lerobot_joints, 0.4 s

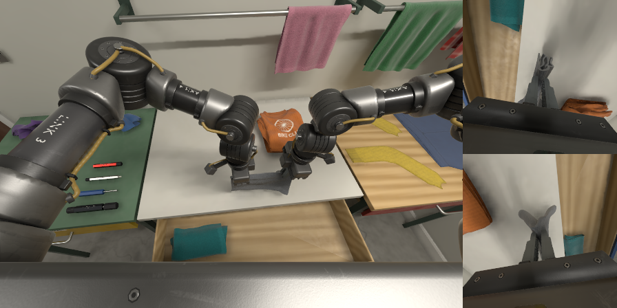R joints 94 32 -112 123 -64 -13 81, 445 -187 999, 8 11 -99, -99 -11 -9, 8. L joints 93 -4 -108 105 -69 -9 115, 428 -30 999, 10 -7 -99, 99 11 9, 9. Torso joints 868. Base. Head 0 54. Camera 137 0 1553, 57 0 -82, 0 -100 0
{"right_j1.pos": 93.8, "right_j2.pos": 32.2, "right_j3.pos": -112.4, "right_j4.pos": 123.3, "right_j5.pos": -64.5, "right_j6.pos": -13.2, "right_j7.pos": 81.5, "right_grip.pos": 7, "left_j1.pos": 92.7, "left_j2.pos": -4.1, "left_j3.pos": -108.3, "left_j4.pos": 105.4, "left_j5.pos": -69.5, "left_j6.pos": -9.3, "left_j7.pos": 114.6, "left_grip.pos": 8, "t1.pos": 868.3, "forward.pos": 0.0, "left.pos": 0.0, "turn_left.pos": 0.0, "pan.pos": 0.0, "tilt.pos": 54.4}

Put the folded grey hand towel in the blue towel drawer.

{"right_j1.pos": 93.3, "right_j2.pos": 32.1, "right_j3.pos": -112.5, "right_j4.pos": 121.3, "right_j5.pos": -64.1, "right_j6.pos": -12.4, "right_j7.pos": 79.6, "right_grip.pos": 5, "left_j1.pos": 92.3, "left_j2.pos": -3.8, "left_j3.pos": -108.6, "left_j4.pos": 103.6, "left_j5.pos": -68.9, "left_j6.pos": -8.6, "left_j7.pos": 112.6, "left_grip.pos": 5, "t1.pos": 868.4, "forward.pos": -88.4, "left.pos": 0.1, "turn_left.pos": -0.1, "pan.pos": 0.0, "tilt.pos": 54.4}
